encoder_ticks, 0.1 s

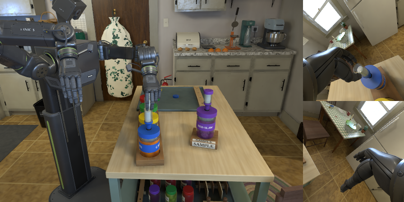R joints 157 54 -141 118 87 -81 88, 478 -309 1185, 0 0 -100, 79 -62 0, 81, tips 13 -10 103, 18 89 104, 3 90 105, -11 90 102, -24 88 86. L joints 90 5 -78 63 79 -61 12, 619 -109 1095, 1 -7 -100, -69 73 -5, 34, tips 13 -16 105, 20 -63 105, 5 -62 105, -8 -34 53, -18 -33 47. Torso joints 746. Base. Camera 1059 -750 1447, -51 77 -39, 84 54 -2
3834,2664,446,3388,3034,1126,3054,81,13,-10,103,18,89,104,3,90,105,-11,90,102,-24,88,86,3076,2107,1161,2765,2946,1354,2189,34,13,-16,105,20,-63,105,5,-62,105,-8,-34,53,-18,-33,47,746,0,0,2048

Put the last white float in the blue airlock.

3834,2664,446,3388,3034,1126,3054,81,13,-10,103,18,89,104,3,90,105,-11,90,102,-24,88,86,3078,2100,1166,2751,2956,1352,2168,34,13,-16,105,20,-63,105,6,-63,105,-8,-34,54,-17,-32,48,746,0,0,2048
